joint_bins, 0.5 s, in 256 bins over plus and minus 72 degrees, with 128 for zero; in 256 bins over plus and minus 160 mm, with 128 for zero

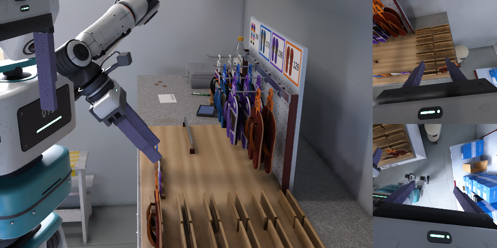R joints -2 140 39 86 -35 115 -151, 311 -312 1345, 0 0 -100, 0 -100 0, 128. L joints 136 6 -96 114 -79 95 124, 384 29 1160, 57 25 -79, 38 -92 -2, 68. Torso joints 392. Base. Camera 702 -836 1572, -25 90 -36, 96 28 1

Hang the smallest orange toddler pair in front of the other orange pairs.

128 128 128 128 128 128 128 255 124 106 125 112 124 126 134 136 128 128 128 128
